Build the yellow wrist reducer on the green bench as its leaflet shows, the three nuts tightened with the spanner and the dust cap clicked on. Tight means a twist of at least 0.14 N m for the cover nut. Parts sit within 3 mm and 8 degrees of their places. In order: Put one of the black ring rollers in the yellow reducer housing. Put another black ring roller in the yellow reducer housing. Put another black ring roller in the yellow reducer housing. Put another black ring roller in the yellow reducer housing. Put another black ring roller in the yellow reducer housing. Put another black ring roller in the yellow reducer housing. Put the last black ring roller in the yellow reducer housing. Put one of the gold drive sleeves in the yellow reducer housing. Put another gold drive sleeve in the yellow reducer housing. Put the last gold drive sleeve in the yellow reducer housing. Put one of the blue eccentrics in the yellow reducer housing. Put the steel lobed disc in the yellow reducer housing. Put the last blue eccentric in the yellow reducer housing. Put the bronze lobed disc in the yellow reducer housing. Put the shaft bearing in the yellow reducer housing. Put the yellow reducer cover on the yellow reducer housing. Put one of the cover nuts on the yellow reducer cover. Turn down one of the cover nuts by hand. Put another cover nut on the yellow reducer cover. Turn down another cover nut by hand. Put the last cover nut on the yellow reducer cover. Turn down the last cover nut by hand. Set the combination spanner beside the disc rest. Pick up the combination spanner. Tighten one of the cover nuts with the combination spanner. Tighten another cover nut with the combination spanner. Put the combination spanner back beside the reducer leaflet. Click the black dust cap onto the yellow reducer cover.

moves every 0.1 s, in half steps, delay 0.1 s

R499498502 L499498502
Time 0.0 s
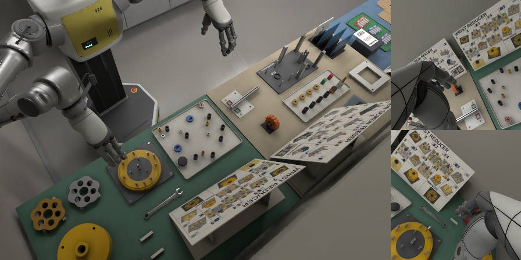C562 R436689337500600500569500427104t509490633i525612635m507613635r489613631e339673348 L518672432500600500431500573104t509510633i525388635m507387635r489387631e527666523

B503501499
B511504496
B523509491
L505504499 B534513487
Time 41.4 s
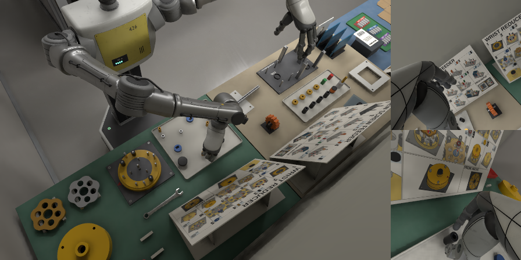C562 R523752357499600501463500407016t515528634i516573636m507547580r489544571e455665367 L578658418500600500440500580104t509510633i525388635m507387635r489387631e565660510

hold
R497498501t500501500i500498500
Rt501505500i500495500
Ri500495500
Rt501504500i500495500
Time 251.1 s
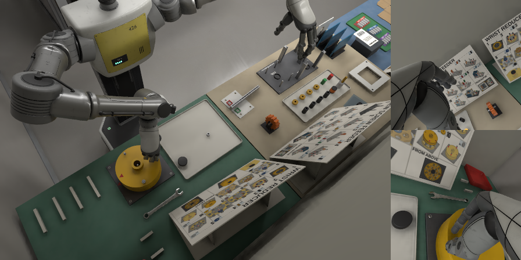C562 R467738351500600501503501400006t516534634i517565636m507547580r489544571e404636344 L579658418500600500440500580104t509510633i525388635m507387635r489387631e565660510

R452498506
R461500491i499496499
R483498485i500494498
R497498489i500498499
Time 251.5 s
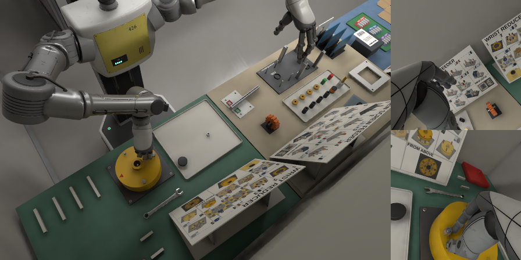C562 R461738351500600501503500400005t516535634i517566635m507547580r489544571e399635343 L578658418500600500440500580104t509510633i525388635m507387635r489387631e565660510

hold
Ri500501501
hold
R497494501
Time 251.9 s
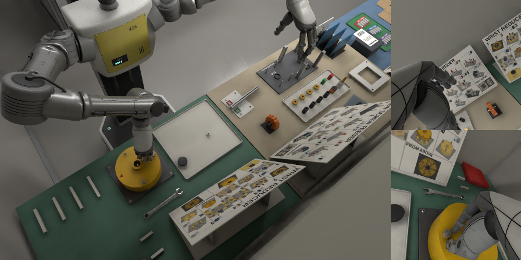C562 R461738350500600501503501400005t516535634i517566636m507547580r489544571e399636343 L579658418500600500440500580104t509510633i525388635m507387635r489387631e565660510

R501478503e500486507
R511466509t500498500i500502500
R538464523t499495500i499504500
R563472536500498500500
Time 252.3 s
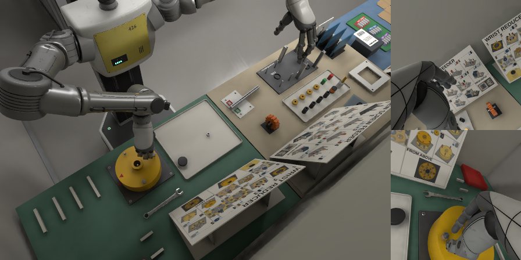C562 R463733351500600501503501400006t516534634i517567636m507547580r489544571e399633345 L578658418500600500440500580104t509510633i525388635m507387635r489387631e565660510

R578484545
R585494549500498500500
R587498550e592510537
R586500552498498499500e588510539
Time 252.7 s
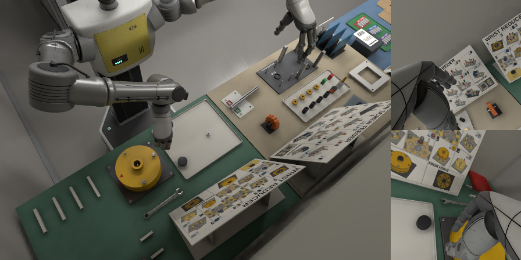C562 R480731361499600500504500400011t515531634i516569636m507547580r489544571e414632350 L579658418500600500440500580104t509510633i525388635m507387635r489387631e565660510

R584498551e585514542
R585498549501498498500
R585498549501498498500
R583502548499496497500
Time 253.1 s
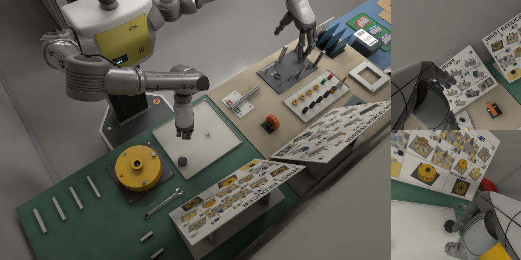C562 R499731371499600500505500400011t515531634i516569636m507547580r489544571e432635359 L578658418500600500440500580104t509510633i525388635m507387635r489387631e565660510

R580508546
R568522541
R550540530
R531554519
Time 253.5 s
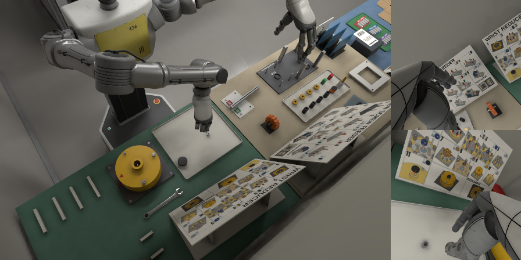C562 R515734381499600500506500400011t515531634i516569636m507547580r489544571e446641368 L578658418500600500440500580104t509510633i525388635m507387635r489387631e565660510

R512554507
R502540501
R497520501
hold
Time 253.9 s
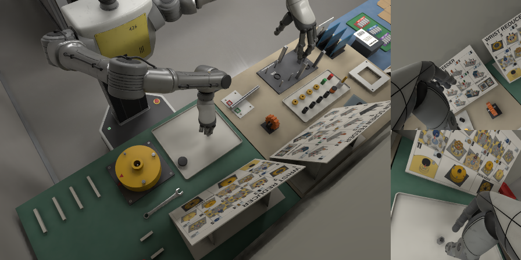C562 R518744382500600500506500400011t515531634i516569636m507547580r489544571e452649371 L578658418500600500440500580104t509510633i525388635m507387635r489387631e565660510

hold
hold
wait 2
R497498498
hold
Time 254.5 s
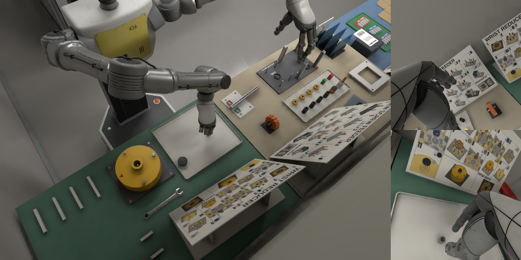C562 R518744382500600500506500400011t515531634i516569636m507547580r489544571e452649371 L578658418500600500440500580104t509510633i525388635m507387635r489387631e565660510

hold
R501510498
R504524498
R504532498
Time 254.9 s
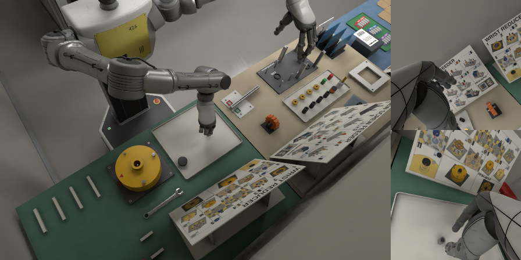C562 R518745382500600500506500400011t515531634i516569636m507547580r489544571e453650370 L578658418500600500440500580104t509510633i525388635m507387635r489387631e565660510

R501534498
R498532499
R497526501
R497516501
